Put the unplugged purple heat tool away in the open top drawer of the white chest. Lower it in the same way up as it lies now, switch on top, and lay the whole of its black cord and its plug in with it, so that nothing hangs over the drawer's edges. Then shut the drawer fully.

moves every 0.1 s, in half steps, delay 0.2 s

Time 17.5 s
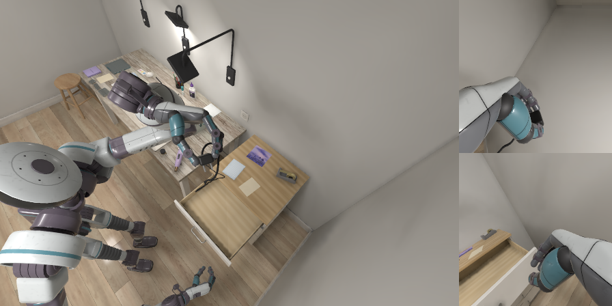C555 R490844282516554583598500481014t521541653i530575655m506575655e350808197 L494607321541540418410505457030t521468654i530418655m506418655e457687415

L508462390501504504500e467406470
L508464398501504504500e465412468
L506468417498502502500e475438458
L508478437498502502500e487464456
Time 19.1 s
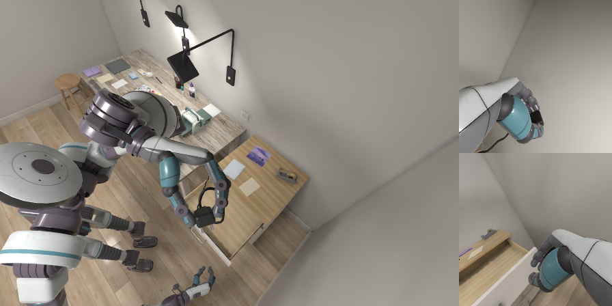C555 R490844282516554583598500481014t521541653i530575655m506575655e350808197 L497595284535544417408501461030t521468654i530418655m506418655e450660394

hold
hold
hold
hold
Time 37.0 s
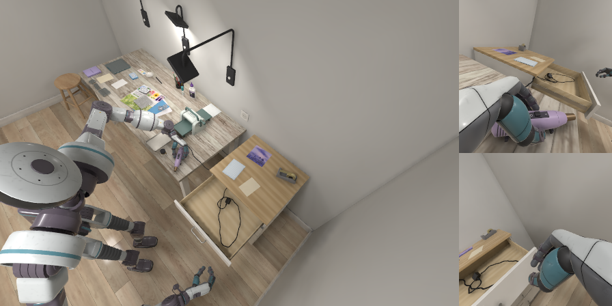C555 R490844282516554583598500481014t521541653i530575655m506575655e350808197 L424847475494571430400501510041t522477654i529417655m506415654e310752492

Lt503460489i499522492m500513496
Lt504458487i499526491m501514495
Lt504458487
Li500526491m501514495
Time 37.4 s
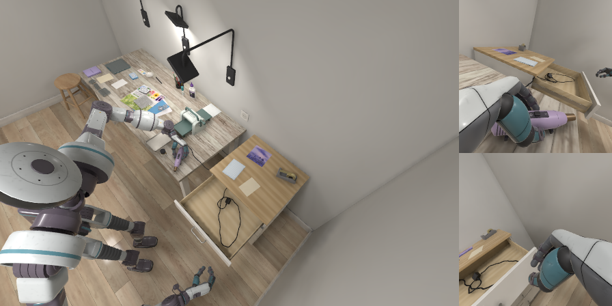C555 R490844282516554583598500481014t521541653i530575655m506575655e350808197 L424847475494571430400501510037t521475653i529418654m506417654e310752492

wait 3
L500476500
L500448498e480476500
L503420493e473468499
L507404484e473466499
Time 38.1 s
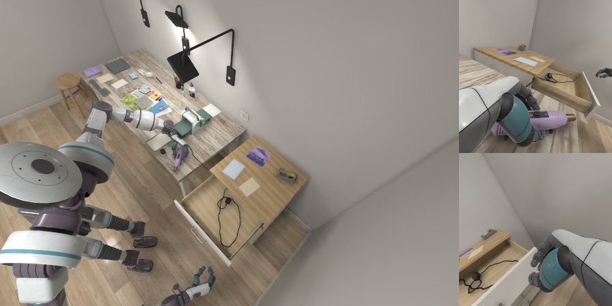C555 R490844282516554583598500481014t521541653i530575655m506575655e350808197 L424845475494571430400501509037t521474653i530418654m506416654e310751492

L519406465498496500500
L530424445498492500500
L540448426496488499500
L545472413493486495500
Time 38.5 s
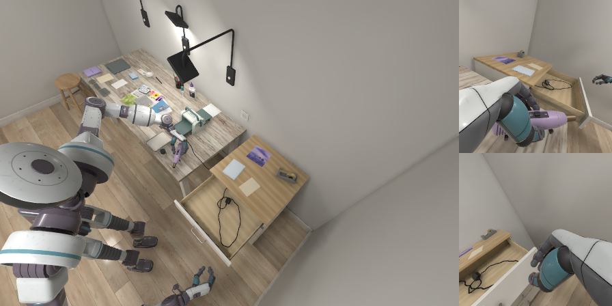C555 R490844282516554583598500481014t521541653i530575655m506575655e350808197 L426827471495571430400501508037t521474653i530419654m506416654e304744492

L547490409492484491500
L549498408489482488500
L549500408489482488500
L548500406487484488500
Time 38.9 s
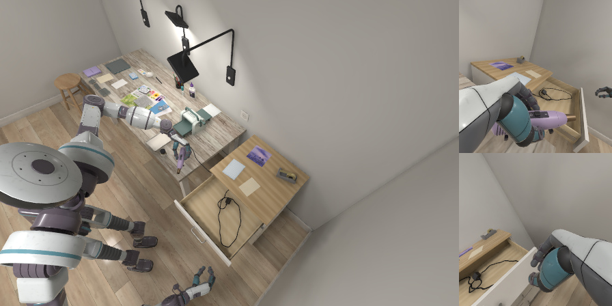C555 R490844282516554583598500481014t521541653i530575655m506575655e350808197 L438819451506568427400505496037t521474653i530419654m506416654e305742492

L548502406487482488500t506459487e531534502
L549504408489482488500e531542500
L547502409490482490500e536550497
L547502409490482490500e542554495
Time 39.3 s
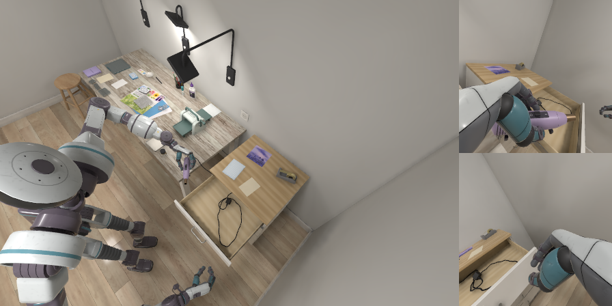C555 R490844282516554583598500481014t521541653i530575655m506575655e350808197 L448819432519561423402511485037t521474653i530419654m506416654e310747493

L544500414493484493500e548550496
L541504422495484497500e550546496
L540504426497486496500e552548493
L540500428497488496500e553552489
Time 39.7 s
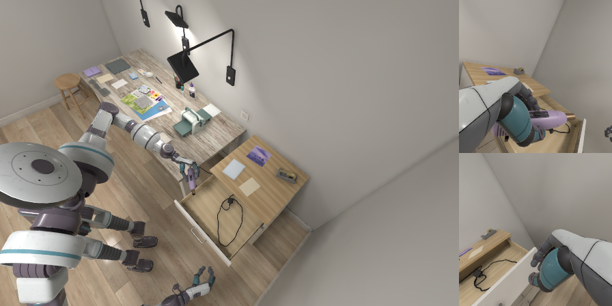C555 R490844282516554583598500481014t521541653i530575655m506575655e350808197 L460819411533553422406516471037t522475653i530419654m506417654e322759493

L539506433498488500500e549562482
L543508432500488502500e547576470
L547510431500488502500e546588458
L551512428501488504500e551594451
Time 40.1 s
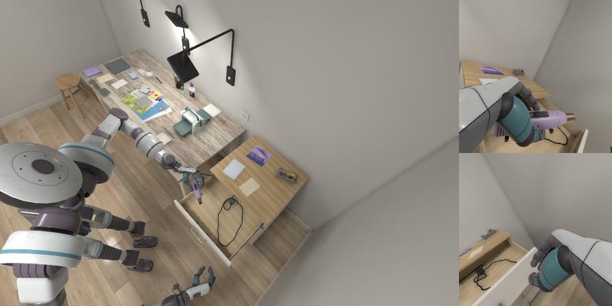C555 R490844282516554583598500481014t521541653i530575655m506575655e350808197 L468819397541551424409517462037t523475653i530419654m506417654e331768491

L554518426504488507500e564590446
L560520424504488507500e576582444
L564520426506488507500
L563524428506490511500
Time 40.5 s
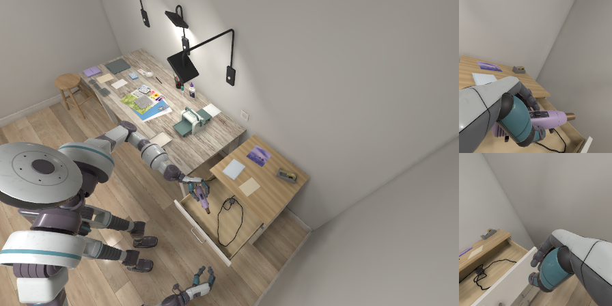C555 R490845282516554583598500481014t521541653i530575655m506575655e350808197 L479823382546553428412514454037t523475653i530419654m506417654e342788480

L563524430506492511500
L560528433506490511500e577560425
L551542439505488513500t503458487e563558420
L528552459507490513500e537542439
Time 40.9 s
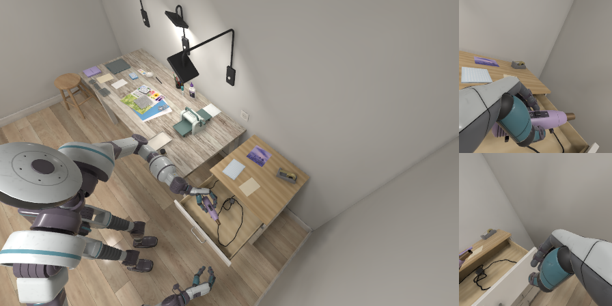C555 R490844282516554583598500481014t521541653i530575655m506575655e350808197 L494828366548558434416510447037t523475653i530419654m506417654e360804466

L495556495506496511500e503514483
L468554525506502509500e478488521
L455550540506504509500e467476539
L454546542504504507500e463472540
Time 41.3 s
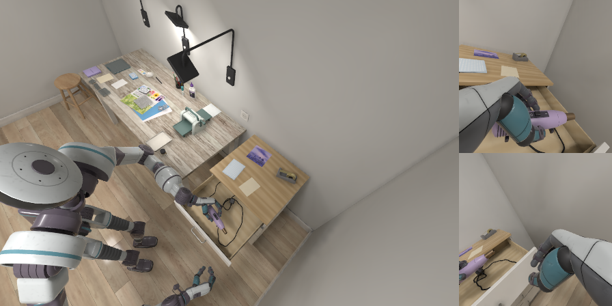C555 R490845282516554583598500481014t521541653i530575655m506575655e350808197 L499841359545566440418503442036t523475653i530418654m506417654e366812456

L455550540504504507500e461476537
L462550534e462482526
L469552529e466492513
L478548521
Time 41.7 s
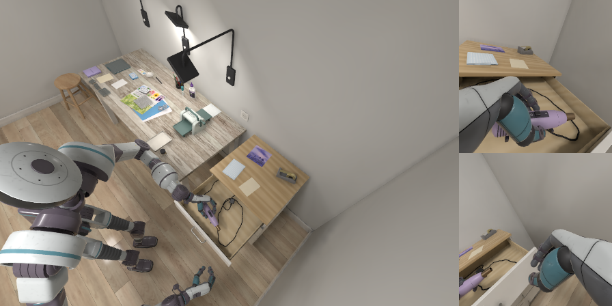C555 R490844282516554583598500481014t521541653i530575655m506575655e350808197 L490850367540570441417501444036t523475653i530418654m506417654e360808461

L484546513
L491540508
L495540505
L496532503
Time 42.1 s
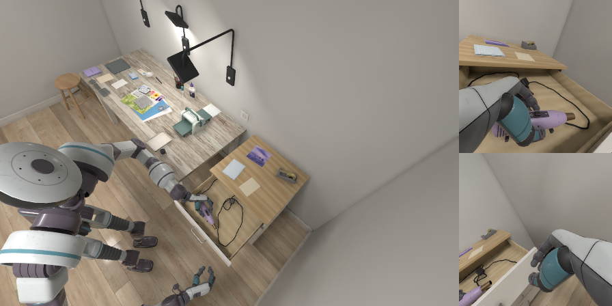C555 R490844282516554583598500481014t521541653i530575655m506575655e350808197 L485861371540570441417501445036t523475653i530418654m506417654e353808462

hold
hold
L500498500
hold
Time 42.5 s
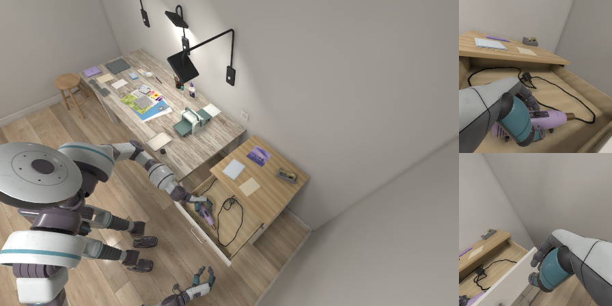C555 R490844282516554583598500481014t521541653i530575655m506575655e350808197 L484868372540570441417501445036t523475653i530418654m506417654e351810460

L500500500t501476495i499515496m500508498
Lt500498500i500501500m500501500
Lt500501500i500499500m500499500
hold
Lt500499500i500499500m500499500
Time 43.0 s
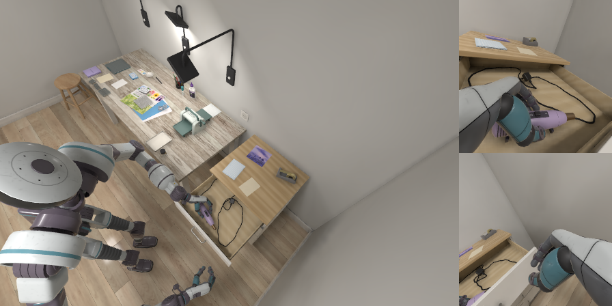C555 R490844282516554583598500481014t521541653i530575655m506575655e350808197 L484868372540570441417501445038t523476654i530418655m505417655e351810460

L500500500t500500499i500499500m500499500
Lt500503500i500496500m500495500
Lt500505499i500490499m500491499
Lt499506500i500488500m500489500
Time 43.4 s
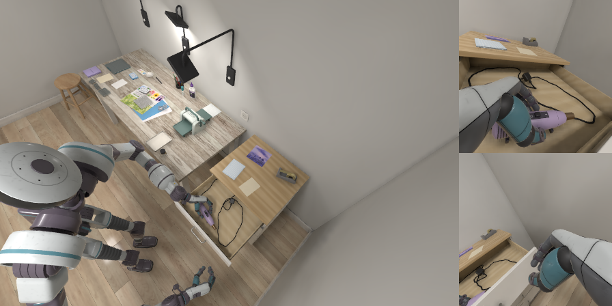C555 R490844282516554583598500481014t521541653i530575655m506575655e350808197 L484868372540570441417501445042t522478653i530416655m506415655e351810460

Lt499507500i500487500m500489500
Lt499504500m500492500
Lt500501500
hold
